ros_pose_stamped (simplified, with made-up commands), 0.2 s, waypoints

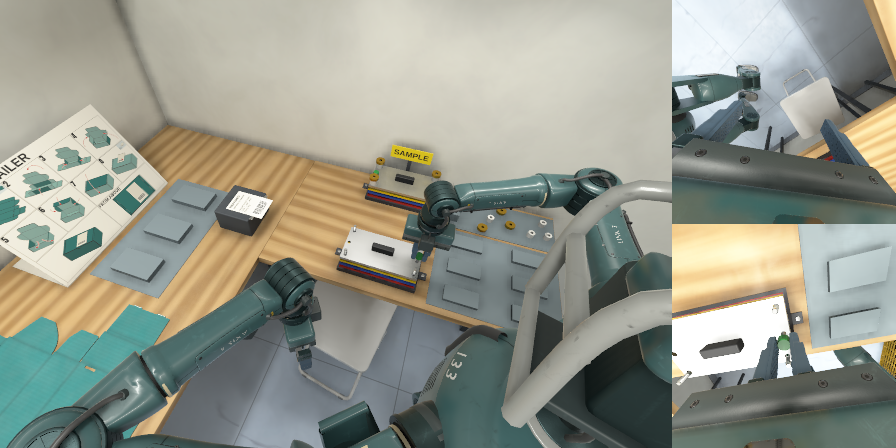R 419 -138 945, 0 0 -100, -65 -76 0, 17. L 320 221 998, 0 0 -100, 100 -10 0, 110. Base. Camera 66 263 1654, 58 -26 -77, -39 -92 2
right_pose: {position: {x: 0.4189, y: -0.1376, z: 0.9451}, orientation: {x: 0.938, y: -0.346, z: 0.001, w: 0.001}}
right_gripper: {position: 0.0168}
left_pose: {position: {x: 0.3200, y: 0.2205, z: 0.9978}, orientation: {x: 0.741, y: 0.672, z: 0.001, w: 0.002}}
left_gripper: {position: 0.1100}
base: {forward: 0.0000, left: 0.0000, turn_left: 0.000}

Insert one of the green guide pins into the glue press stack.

right_pose: {position: {x: 0.4189, y: -0.1371, z: 0.9389}, orientation: {x: 0.938, y: -0.346, z: 0.001, w: 0.001}}
right_gripper: {position: 0.0127}
base: {forward: 0.0000, left: 0.0001, turn_left: 0.000}
